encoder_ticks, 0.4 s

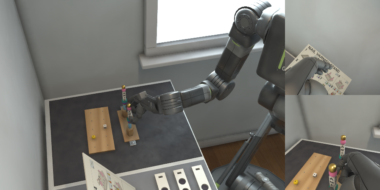R joints 2 9 3 111 -40 -98 118, 392 -433 108, 53 -30 -79, -49 -87 0, 16, tips 17 26 107, 17 69 108, 6 43 74, -10 40 65, -21 39 58. L joints 31 29 -11 105 83 -56 51, 510 106 387, -5 -98 -17, -100 5 1, 96, tips 15 12 123, 21 -106 124, 4 -106 125, -13 -107 122, -28 -104 102. Torso joints 353. Base. Camera 944 234 1088, -48 -51 -71, -73 69 0
2076,2156,2082,3315,1587,931,3396,16,17,26,107,17,69,108,6,43,74,-10,40,65,-21,39,58,2406,2383,1928,3240,2991,1409,2628,96,15,12,123,21,-106,124,4,-106,125,-13,-107,122,-28,-104,102,353,0,0,2048

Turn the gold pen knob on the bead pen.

2102,2159,2087,3360,1583,882,3343,16,16,25,107,17,69,108,6,43,74,-10,40,66,-20,39,58,2406,2383,1928,3240,2991,1409,2628,96,15,12,123,21,-106,124,4,-106,125,-13,-107,122,-28,-104,102,353,0,0,2048
